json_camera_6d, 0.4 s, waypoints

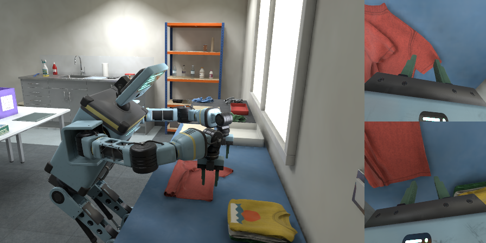R 121 267 1187, -2 96 27, 99 6 -16, 44. L 217 187 1488, -2 96 27, 99 6 -15, 45. Base. Camera 662, 2 -96 -27
{"right": {"position": [0.121, 0.267, 1.187], "rotation": [0.171, -0.261, 0.950, 0.985, 0.061, -0.160], "gripper": 0.044}, "left": {"position": [0.217, 0.187, 1.488], "rotation": [0.164, -0.262, 0.951, 0.986, 0.060, -0.154], "gripper": 0.045}, "base": [0.000, 0.000, 0.000]}

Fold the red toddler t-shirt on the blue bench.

{"right": {"position": [0.123, 0.313, 1.194], "rotation": [0.171, -0.261, 0.950, 0.985, 0.059, -0.161], "gripper": 0.041}, "left": {"position": [0.240, 0.241, 1.466], "rotation": [0.164, -0.262, 0.951, 0.986, 0.052, -0.155], "gripper": 0.045}, "base": [0.000, 0.000, 0.000]}
